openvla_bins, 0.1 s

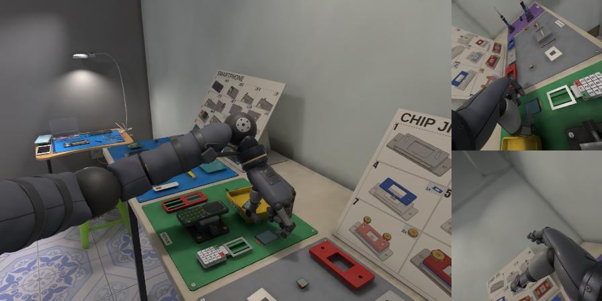R 228 117 42, 25 -45 86, 88 -27 -40, 96, tips 15 -12 123, 21 106 124, 4 106 125, -13 107 122, -28 104 102. L 89 168 608, 0 93 38, -68 -28 68, 27, tips 16 -17 106, 16 -76 108, 6 -44 74, -10 -40 66, -21 -39 59. Camera 406, 1 -93 -38

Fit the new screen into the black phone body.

128 128 128 128 128 128 255 128 128 128 128 128 128 128 128 128 128 128 128 128 128 128 128 129 129 128 129 129 73 128 128 128 128 128 128 128 128 128 128 128 128 128 128 128
